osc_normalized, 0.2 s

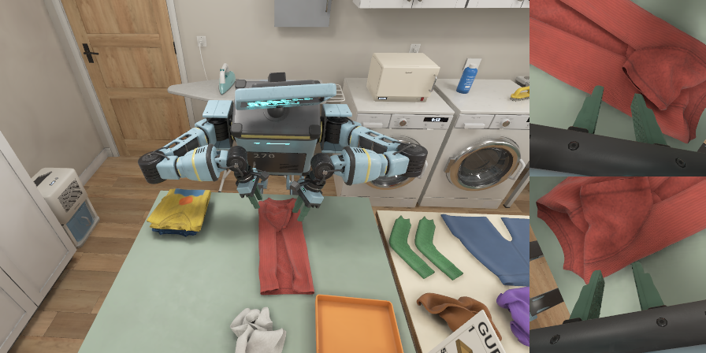R 361 -59 77, 1 32 -95, 99 -15 -5, 36. L 425 95 82, 16 -33 -93, -92 -38 -3, 36. Base. Camera 1199 37 869, -78 -6 -62, -7 100 -1

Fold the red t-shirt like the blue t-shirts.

[0.000, -0.018, -0.021, 0.021, -0.029, 0.121, 0.34, -0.162, -0.051, -0.038, 0.006, 0.005, -0.175, 0.35, 0.000, 0.000, 0.000]
